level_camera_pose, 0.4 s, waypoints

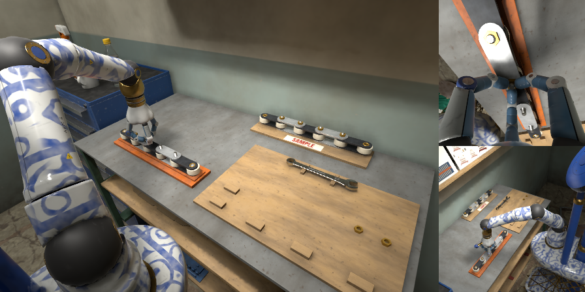R -294 484 741, -1 100 1, 100 0 2, 11, tips 0 -14 132, 13 7 132, -11 6 133. Base. Camera 542, -4 58 82, 100 7 0
R426621435499600501600500502011t500500500i500500500m500500500 B500500500

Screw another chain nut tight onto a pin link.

R426621436500600501596501473000t500516488i478488481m521488479
